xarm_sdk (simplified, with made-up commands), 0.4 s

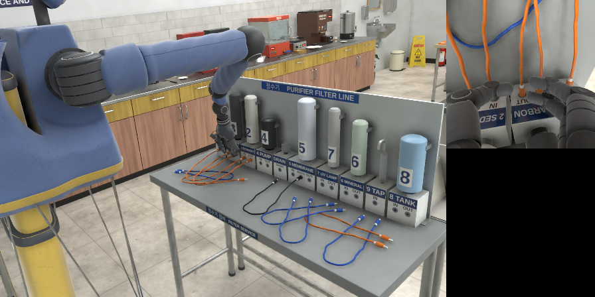R 808 147 68, 21 14 -97, 3 99 15, 24, tips 0 -24 159, 15 23 160, -15 22 160. Camera -225 -1323 788, 52 77 -36, 81 -59 -8
arm.set_servo_cartesian([808.2, 146.6, 68.2, 171.1, 11.8, 176.3])
arm.set_gripper_position(134)
arm.move_thumb(0.0, -23.8, 158.8)
arm.move_index(15.2, 23.1, 159.8)
arm.move_middle(-15.2, 22.2, 160.0)

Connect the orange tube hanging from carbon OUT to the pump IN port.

arm.set_servo_cartesian([752.2, 56.8, 85.1, 174.7, 6.1, 153.7])
arm.set_gripper_position(121)
arm.move_thumb(0.0, -22.8, 158.6)
arm.move_index(15.2, 22.1, 159.5)
arm.move_middle(-15.2, 21.2, 160.1)
